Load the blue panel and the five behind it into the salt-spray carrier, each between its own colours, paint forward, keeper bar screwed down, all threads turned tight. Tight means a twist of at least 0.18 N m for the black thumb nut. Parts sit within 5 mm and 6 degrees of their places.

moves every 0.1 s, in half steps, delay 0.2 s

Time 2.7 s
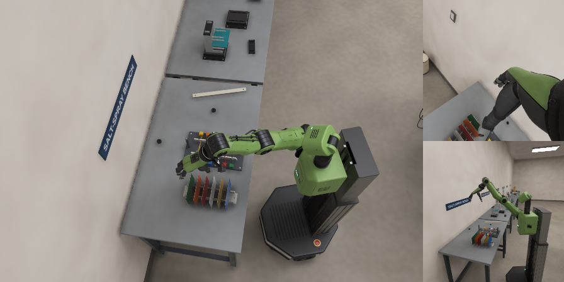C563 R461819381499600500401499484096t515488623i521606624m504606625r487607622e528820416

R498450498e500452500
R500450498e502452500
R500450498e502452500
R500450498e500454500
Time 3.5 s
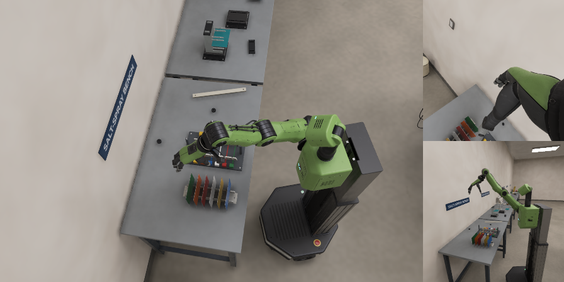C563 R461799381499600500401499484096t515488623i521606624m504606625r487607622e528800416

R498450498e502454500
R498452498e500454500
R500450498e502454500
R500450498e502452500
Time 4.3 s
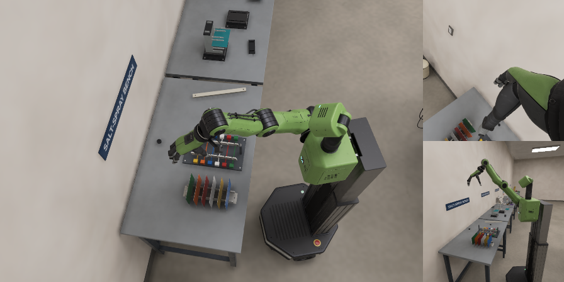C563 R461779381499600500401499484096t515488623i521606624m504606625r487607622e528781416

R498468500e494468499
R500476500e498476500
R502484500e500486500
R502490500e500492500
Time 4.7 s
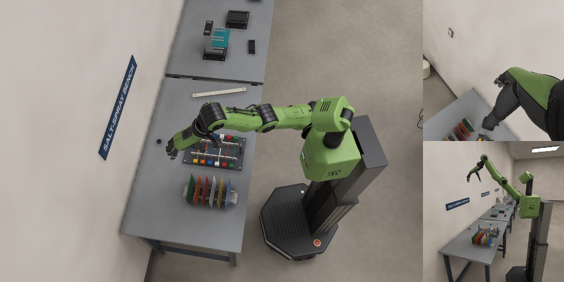C563 R460772381500600500401500484096t515488623i521606624m504606625r487607622e527774416

hold
hold
hold
R500496500
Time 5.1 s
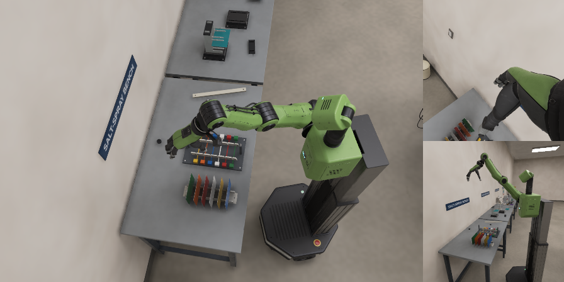C563 R460770381500600500401500484096t515488623i521606624m504606625r487607622e527773416

R500482500e500484500
R502466500e498466500
R500450500e504452501
R500444500e508446501
R500442500e506446501
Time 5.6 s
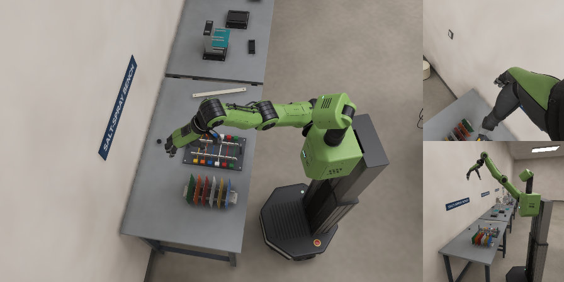C563 R461765381500600500401500484096t515488623i521606624m504606625r487607622e527767416

R500448498e504450501
R498458498e498458498
R498472498e492472499
hold
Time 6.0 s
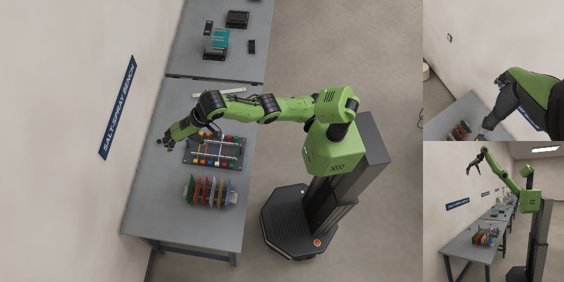C563 R461754381499600500401499484096t515488623i521606624m504606625r487607622e528756416

hold
hold
hold
hold
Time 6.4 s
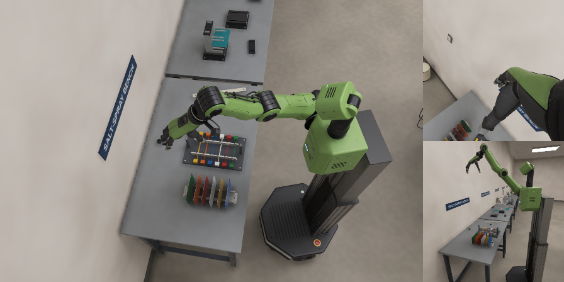C563 R460752381500600500401500484096t515488623i521606624m504606625r487607622e527755416

R491514507499502496500
R476534515499504490500
R459560528498508484500
R448576537497510480500
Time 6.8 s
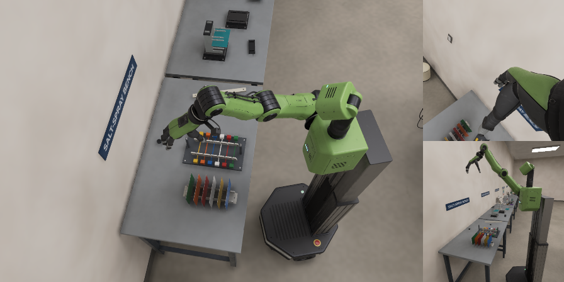C563 R460754382502600500401502484096t515488623i521606624m504606625r487607622e525756416

R443588544497512478500
R445592545495512480500t500504501i500496501m500496500r500496500
R447594545496512482500m500495500r500495500
R449596545496512482500t500508501i500493501m500495500r500495500
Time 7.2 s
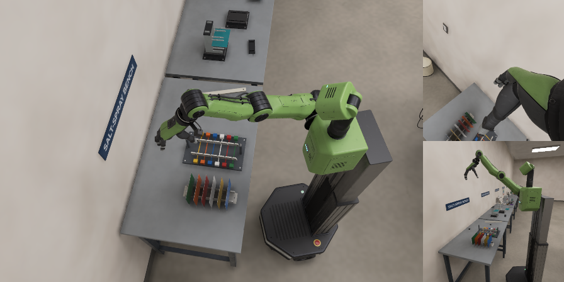C563 R450770389515599497402515492096t515488623i521606624m504606625r487607622e517764421

R451596545496512484500t500507500i500494500m500495500r500495500
R454596546496514486500i500495500m500491500r500492500
R458596548495514491500t500505500i500496500m500495500r500495500
R464596549493514495500t500506500i500495500m500492500r500493500
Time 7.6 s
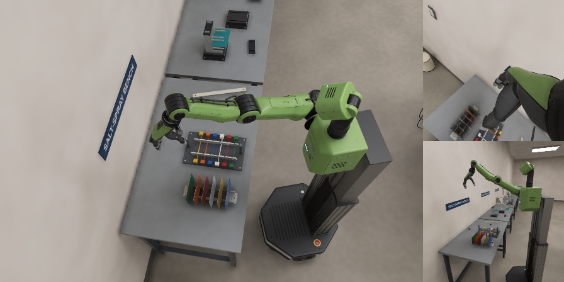C563 R440790399527596492404527500086t515497624i521597626m504599625r488599622e508776426

R468600551494514499500t500507500i500495500
R473600552494514501500t500509500i500492500m500492500r500492500
R481602553495516505500t500506500i500495500r500495500
R487600552497516506500t500509500i500492500m500492500r500492500
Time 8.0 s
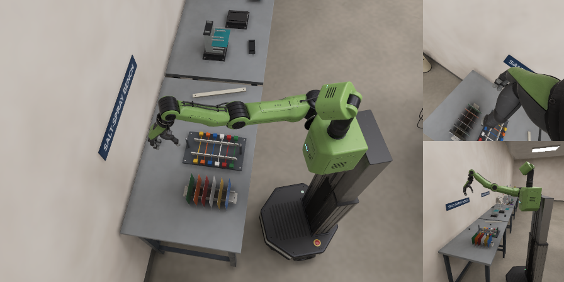C563 R432811409529595485405530508072t515504624i521591625m504590625r488591622e500801431

R493602553497516508500t500505500m500495500r500495500
R495602553498516512500t500508500i500492500m500492500r500492500
R499602553500516512500t499500500i500499500m500499500r500494500
R501600554500516514500t500507500i500496500m500498500r500494500
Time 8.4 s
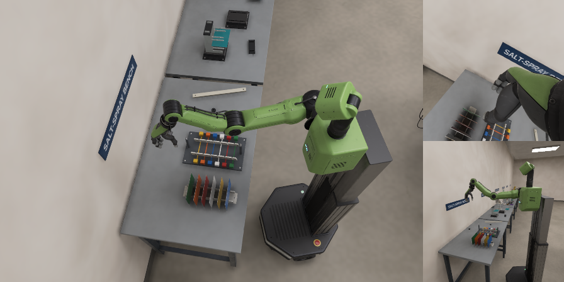C563 R429832419521595479405525518055t515513624i521582625m504582625r488583622e500827438

R507600556502516514500t500502500i500497500m500497500r500497500
R513600557502516514500t500510500i500488500m500488500r500491500
R517600556502516514500t500510500i500488500m500488500r500488500
R519598556502516516500t500511500i500487500m500488500r500488500
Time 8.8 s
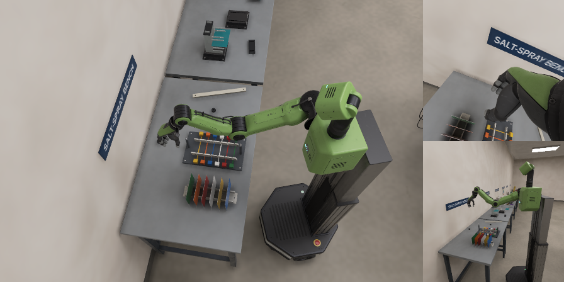C563 R429853431509597478406516529045t515518624i521578626m504578625r488577622e508849445

R521598556504516516500t500510500i500494500m500495500r500495500
R524598557504514514500t500503500i500494500m500495500r500496500
R528598557504514514500t500503500i500497500m500496500
R530596557504512512500t500504499i500495499m500497499
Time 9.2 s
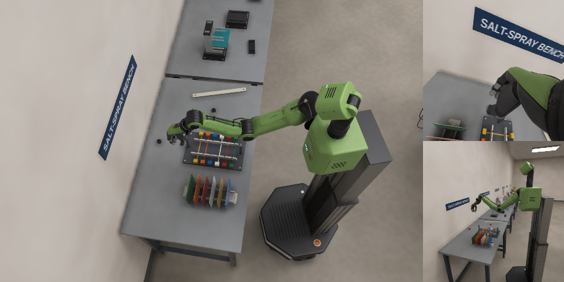C563 R433874442496598479409505540020t515530624i521564626m504565625r488564622e521868454

R532596556504512512500t500502500i500499500m500498500
R532596558503510510500
R532596558503510508500
R532592558503510508500
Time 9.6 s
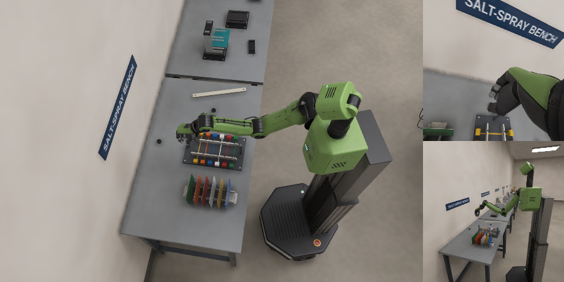C563 R439894454485597482412496548013t515533624i521560625m504562625r488562622e536879464

R532590556501508506500
R529582553501506506500
R521562540501504504500
R516542526500504502500
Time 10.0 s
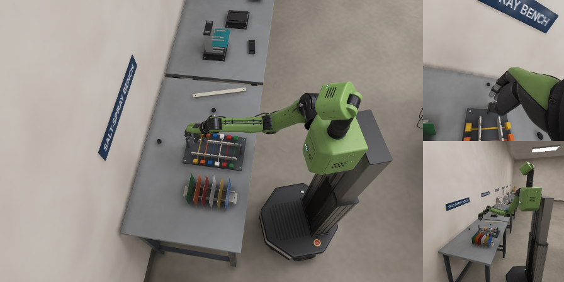C563 R445913466480597485416491553014t515532624i521561626m504561626r488562622e549884472

R508520513
R503508506
hold
hold
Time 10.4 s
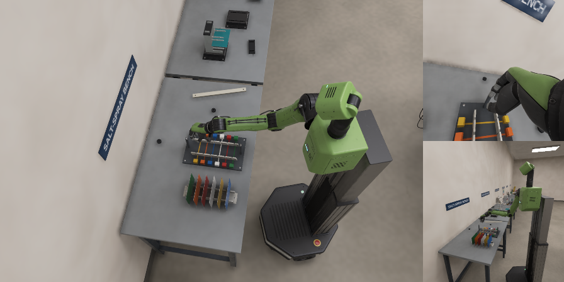C563 R447920471478596485417490555014t515532624i521561626m504561626r488562622e552885475

R500498500
hold
B500500502
B502500507
B503500515
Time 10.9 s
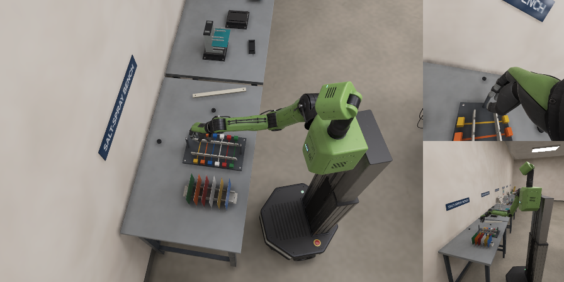C563 R447920471478596485417490555014t515532624i521561626m504561626r488562622e552885475

B505500524
R497500496 B507500532
B509500540
B510500547
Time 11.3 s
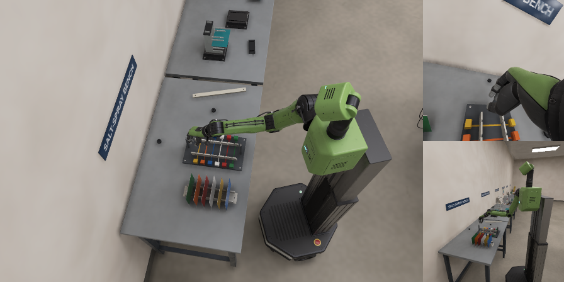C563 R442920461479596484414490550014t515532624i521561626m504561626r488562622e546885471

B512501554
R500500498 B514501560
B515501566
B516501570
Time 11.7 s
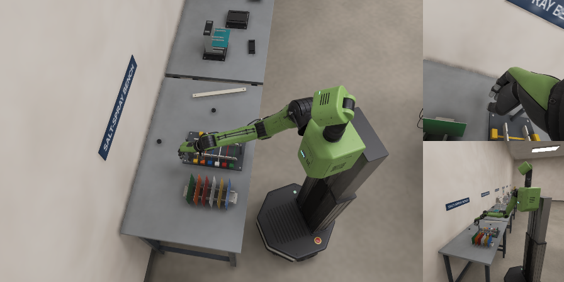C563 R432920434482596481407490536014t515532624i521561626m504561626r488562622e533885459

R500500498 B517501575
B517501579
B518502583
R502500498 B519502585
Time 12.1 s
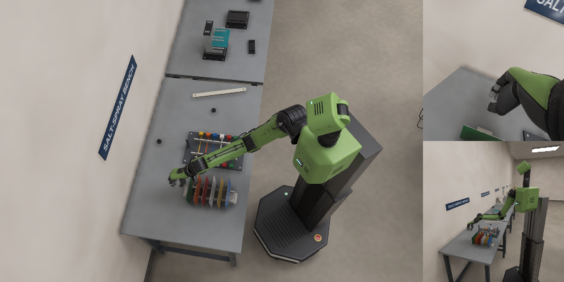C563 R424920394486596477402490516014t515532624i521561626m504561626r488562622e517885441

B519502586
B519502586
B519502587
B519502586
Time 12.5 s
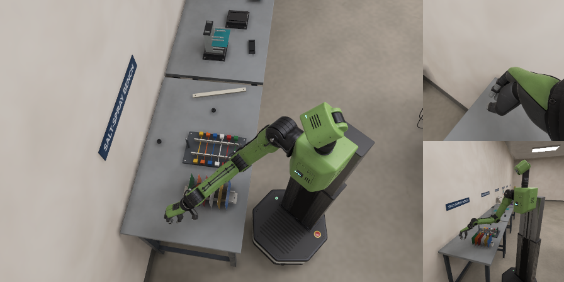C563 R426921346493596475401490491014t515532624i521561626m504561626r488562622e505885415

B519502585
B519502582
B518502578
B516501574
